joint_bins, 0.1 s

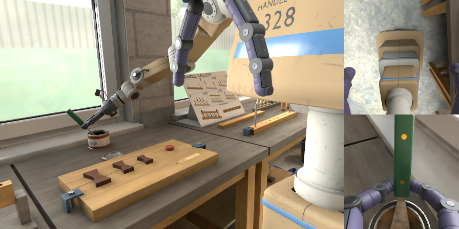R joints 153 123 -146 48 -31 19 136, 287 -803 98, 79 -28 -54, -33 -94 0, 15, tips 0 -16 145, 0 16 146. L joints 121 -13 -90 90 -82 29 -75, 283 -27 316, 0 0 -100, 0 -100 0, 126, tips 0 75 146, 0 -74 147. Torso joints 533. Base. Camera 480 198 338, -51 -83 -22, -85 53 -4

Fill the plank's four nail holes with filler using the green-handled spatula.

126 129 130 130 128 126 128 1 128 128 128 128 128 128 128 128 128 128 128 128 128 255 128 128 128 128 128 128 128 128 128 128
